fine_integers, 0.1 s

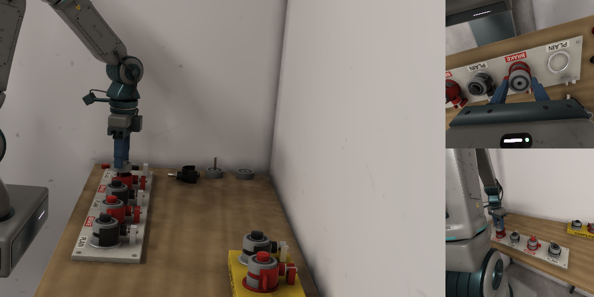R 347 204 89, 1 1 -100, 11 99 1, 49. Camera 534 -1403 543, 4 97 -24, 100 -2 8
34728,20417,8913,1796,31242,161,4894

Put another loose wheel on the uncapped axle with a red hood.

34719,20426,7303,1790,31247,153,4350
